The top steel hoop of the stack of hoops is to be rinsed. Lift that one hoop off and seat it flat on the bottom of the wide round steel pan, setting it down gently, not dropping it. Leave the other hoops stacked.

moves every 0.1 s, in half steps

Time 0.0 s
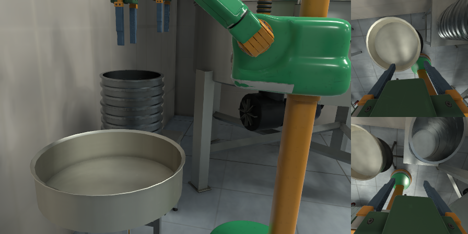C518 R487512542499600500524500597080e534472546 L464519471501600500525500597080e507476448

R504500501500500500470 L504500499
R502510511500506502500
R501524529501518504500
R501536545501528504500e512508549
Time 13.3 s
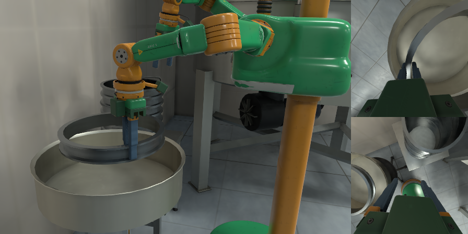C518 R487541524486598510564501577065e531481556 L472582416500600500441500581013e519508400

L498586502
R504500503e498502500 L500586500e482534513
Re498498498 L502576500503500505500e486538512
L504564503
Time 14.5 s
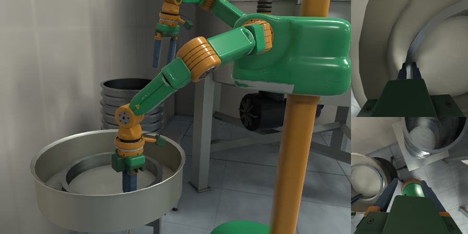C518 R487541524486598510564501577065e531481556 L471614416498600499442500581013e510520408

L504500501
hold
hold
L504500501500500500532
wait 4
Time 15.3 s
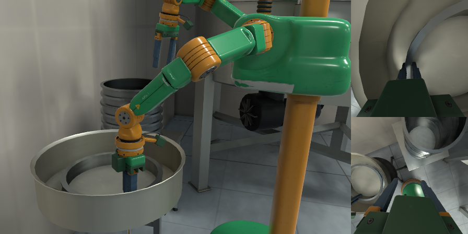C518 R487541524486598510564501577065e531481556 L472614416498600499442500581013e510520408

hold
hold
hold
L502480502
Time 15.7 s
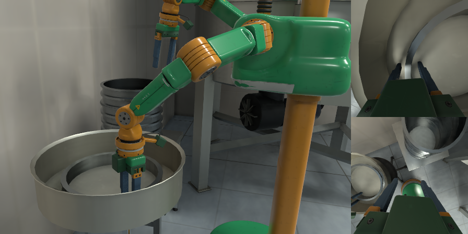C518 R487541524486598510564501577065e531481556 L472615416498600499442500581045e510521408

L502448502
L502418500
L502400500
L502400502
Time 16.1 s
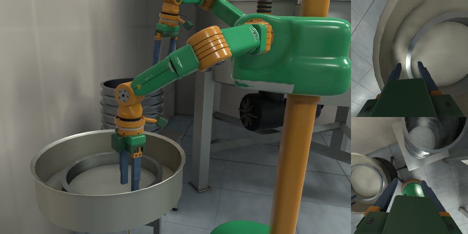C518 R487541524486598510564501577065e531481556 L472599416498600499442499581045e516514402

L504410501
L504436501
L502470502
hold
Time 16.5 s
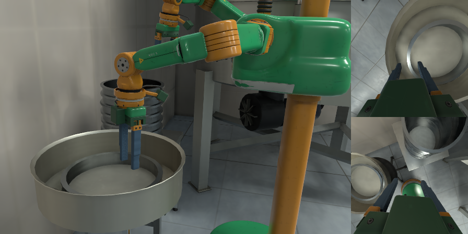C518 R487541524486598510564501577065e531481556 L472585416498600499442499581045e519511400

hold
hold
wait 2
L502502500
hold
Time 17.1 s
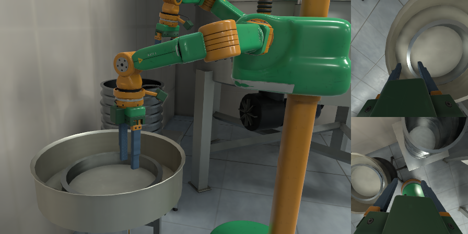C518 R487541524486598510564501577065e531481556 L472585416498600499442500581045e519511400

hold
hold
hold
hold
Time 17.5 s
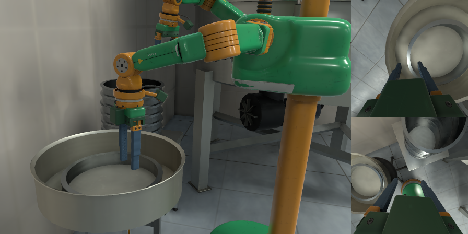C518 R487541524486598510564501577065e531481556 L472585416498600499442500581045e519511400

hold
hold
hold
hold
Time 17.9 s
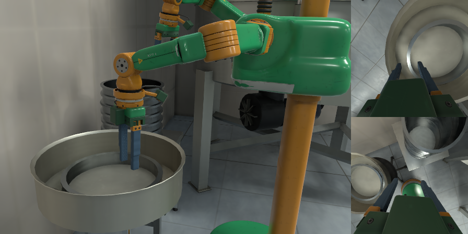C518 R487541524486598510564501577065e531481556 L472585416498600499442500581045e519511400

done
